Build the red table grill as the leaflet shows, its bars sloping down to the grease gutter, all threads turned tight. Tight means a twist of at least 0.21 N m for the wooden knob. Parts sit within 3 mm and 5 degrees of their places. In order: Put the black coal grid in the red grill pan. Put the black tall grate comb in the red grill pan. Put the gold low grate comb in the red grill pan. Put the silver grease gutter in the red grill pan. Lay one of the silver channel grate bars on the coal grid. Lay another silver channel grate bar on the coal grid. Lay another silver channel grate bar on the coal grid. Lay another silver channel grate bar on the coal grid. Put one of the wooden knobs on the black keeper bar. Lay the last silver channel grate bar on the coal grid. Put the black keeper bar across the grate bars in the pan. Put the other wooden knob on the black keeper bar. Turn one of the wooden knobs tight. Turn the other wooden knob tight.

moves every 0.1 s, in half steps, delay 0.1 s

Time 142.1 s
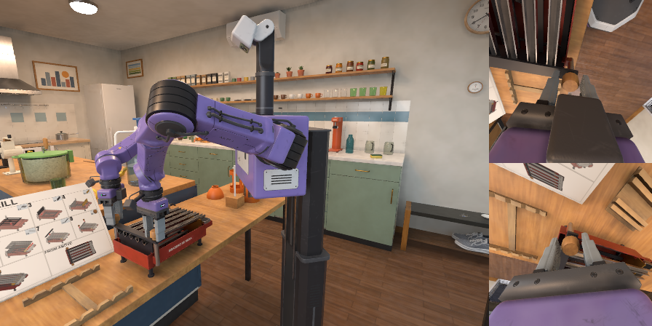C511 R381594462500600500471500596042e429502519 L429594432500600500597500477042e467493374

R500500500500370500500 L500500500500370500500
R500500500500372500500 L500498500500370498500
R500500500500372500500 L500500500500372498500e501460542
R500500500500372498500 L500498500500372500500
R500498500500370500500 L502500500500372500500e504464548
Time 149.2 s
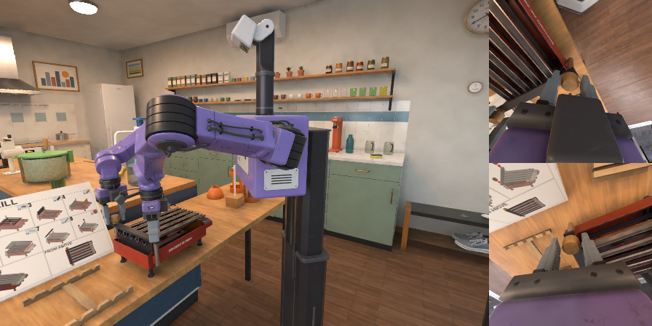C511 R381594462500600500553500585042e430501518 L429594432500600500548500412042e468499370

R500500500500370500500 L500500500500370498500e497464527
R500498500500370500500 L500498500500370498500
R500500500500370500500 L500498500500370500500e498462532
R500500500500370500500 L500498500498372500500
R502500500500372498500 L502500502500372500500e499462538
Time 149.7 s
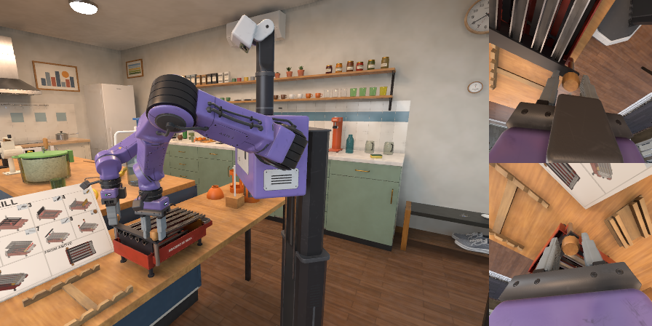C511 R380594462500600500452499588042e429503520 L429594432500600500600500498042e467489377

R502500500500372498500 L500500500500370500500
R500498500500370500500 L500500500500370500500e501462542
R500500500500370500500 L500498500500370500500
R500500500500370500500 L500498500500372500500
R500500500500372498500 L500500500500372500500e507464556
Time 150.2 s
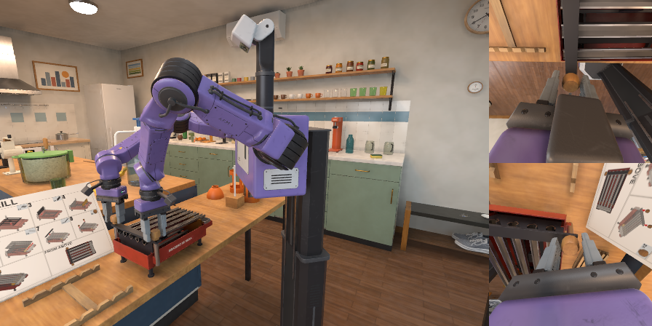C511 R381594462500600501400500502042e428504521 L429594432500600500551500586042e468479388

R500500500500372498500e502500502 L500500500500372500500
R500500502500372500500 L500500500500372500500
R500498500500370500500 L500498500500372500500
R500498500500370500500 L500498500500372500500
R500500500500370500500 L500498500500372500500e509480557
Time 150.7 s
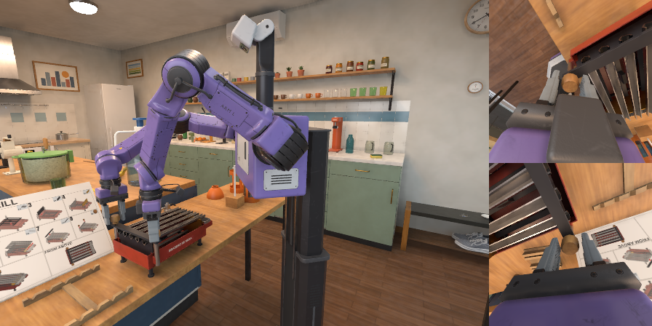C511 R381594462500600500448500415042e428505522 L429594432500600500451500587042e470472403

R500500500500378500500 L500500500500380500500
R502500500500418500500 L500500500500418500500
R500500500502462500500 L500500498500462500500
R500500500
R500500498500498500500
